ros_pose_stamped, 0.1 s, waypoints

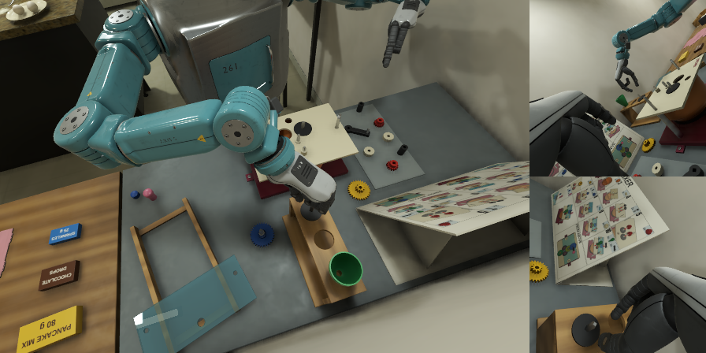R 609 -105 174, 0 0 -100, 87 49 0, 11, tips 15 29 124, 16 66 125, 6 44 74. L 404 293 192, 29 -41 -87, -50 71 -50, 68, tips 15 10 124, 15 -102 125, 6 -44 74. Base. Camera 741 -244 603, -46 20 -87, 52 85 -8
right_pose: {position: {x: 0.6090, y: -0.1048, z: 0.1740}, orientation: {x: -0.505, y: -0.863, z: 0.000, w: 0.002}}
right_gripper: {position: 0.0113}
right_thumb: {thumb_x: 0.0152, thumb_y: 0.0285, thumb_z: 0.1239}
right_index: {index_x: 0.0157, index_y: 0.0659, index_z: 0.1249}
right_middle: {middle_x: 0.0063, middle_y: 0.0438, middle_z: 0.0739}
left_pose: {position: {x: 0.4041, y: 0.2929, z: 0.1920}, orientation: {x: -0.291, y: 0.921, z: -0.248, w: 0.077}}
left_gripper: {position: 0.0679}
left_thumb: {thumb_x: 0.0150, thumb_y: 0.0099, thumb_z: 0.1237}
left_index: {index_x: 0.0153, index_y: -0.1023, index_z: 0.1246}
left_middle: {middle_x: 0.0062, middle_y: -0.0436, middle_z: 0.0743}
base: {forward: 0.0000, left: 0.0000, turn_left: 0.000}

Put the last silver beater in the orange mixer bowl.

right_pose: {position: {x: 0.6090, y: -0.0990, z: 0.1610}, orientation: {x: -0.535, y: -0.845, z: 0.000, w: 0.002}}
right_gripper: {position: 0.0118}
right_thumb: {thumb_x: 0.0153, thumb_y: 0.0284, thumb_z: 0.1239}
right_index: {index_x: 0.0156, index_y: 0.0657, index_z: 0.1249}
right_middle: {middle_x: 0.0063, middle_y: 0.0430, middle_z: 0.0733}
left_pose: {position: {x: 0.4042, y: 0.2933, z: 0.1918}, orientation: {x: -0.290, y: 0.922, z: -0.245, w: 0.080}}
left_gripper: {position: 0.0496}
left_thumb: {thumb_x: 0.0150, thumb_y: -0.0021, thumb_z: 0.1247}
left_index: {index_x: 0.0153, index_y: -0.0873, index_z: 0.1256}
left_middle: {middle_x: 0.0063, middle_y: -0.0436, middle_z: 0.0741}
base: {forward: -0.0005, left: 0.0002, turn_left: 0.000}
